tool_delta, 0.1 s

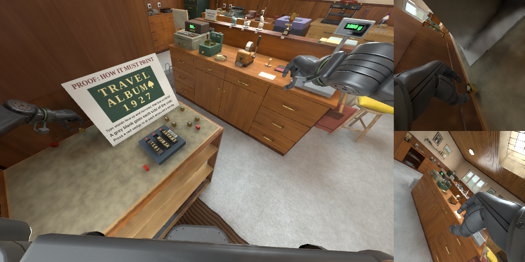R 289 219 401, 2 88 47, 4 -47 88, 19, tips 12 18 104, 13 61 105, 6 37 63, -9 34 55, -18 33 50. L -592 476 438, -21 97 14, -55 0 -83, 19, tips 12 -18 104, 13 -61 106, 6 -36 62, -8 -34 55, -18 -33 50. Base. Camera 536, 0 76 65, 100 0 0

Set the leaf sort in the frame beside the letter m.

R500500500500500500501t500500500i500500500m500500500r500500500l501500500 L506499520500500501499t500500500m500500500r500500499l500500499 B500500500
